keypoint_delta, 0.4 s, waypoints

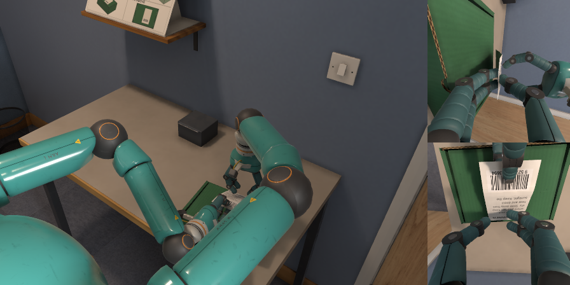R 99 739 747, 0 100 0, -87 0 48, 27, tips 0 -23 145, 12 21 146, -12 21 146. L 47 743 688, 47 31 83, 15 -95 27, 0, tips 0 7 144, 12 -5 145, -12 -4 146. Base. Camera 871, 1 61 79, 100 -2 0

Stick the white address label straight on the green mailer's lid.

R480530506504499499496499503t500500500i500500500m500500500 L500514499500500500500500500t500478486i500515493m500520489 B500500500
